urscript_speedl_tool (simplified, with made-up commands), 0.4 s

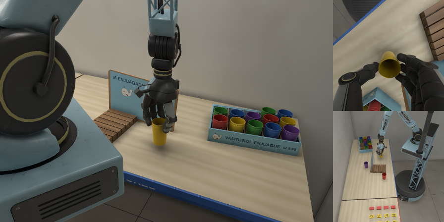R 4 472 764, 1 100 0, -53 0 85, 50, tips 0 -35 176, 30 30 177, 0 38 179, -30 30 177. Base. Camera 584, 3 49 87, 100 -5 0

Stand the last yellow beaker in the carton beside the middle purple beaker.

speedl(in_tool([-0.142, -0.105, -0.119, 0.00, 0.00, 0.00]), a=5)
rq_move(197)
set_thumb([0.000, -0.004, 0.000])
set_index([0.000, 0.000, 0.000])
set_middle([0.000, 0.002, -0.001])
set_ring([0.000, 0.003, 0.000])
set_base([0.000, 0.000, 0.000])
